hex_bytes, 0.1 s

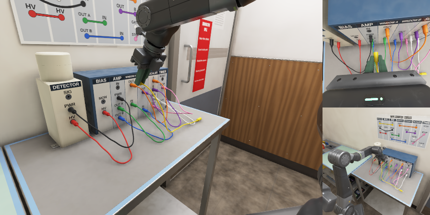R -73 129 594, -37 87 33, 66 0 75, 12. Base. Camera 345, 1 36 93, 100 -3 0

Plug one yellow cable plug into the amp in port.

8567A68D8800800800FEE800800800
